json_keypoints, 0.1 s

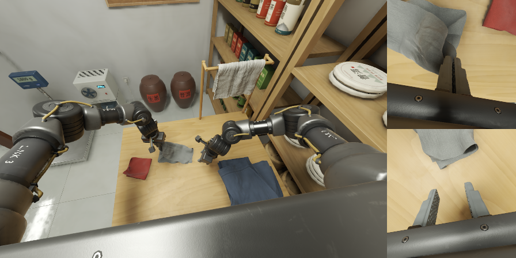R 446 -104 896, 22 30 -93, 87 -49 5, 42. L 545 128 912, 9 -5 -100, 22 97 -3, 2. Base. Head -9 54. Camera 122 -11 1624, 58 -9 -81, -15 -99 0
{"right": {"points": [419.9, -140.0, 1006.8, 419.5, -88.9, 893.9, 473.4, -119.0, 897.1]}, "left": {"points": [535.1, 133.3, 1031.2, 547.8, 138.3, 911.5, 542.9, 116.8, 912.1]}, "base": [0.0, 0.0, 0.000], "head": [-0.149, 0.949]}

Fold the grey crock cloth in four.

{"right": {"points": [425.3, -125.5, 995.5, 417.6, -70.8, 884.6, 472.7, -99.0, 884.1]}, "left": {"points": [535.1, 133.6, 1031.1, 548.1, 140.2, 911.3, 542.4, 115.5, 912.0]}, "head": [-0.151, 0.949]}
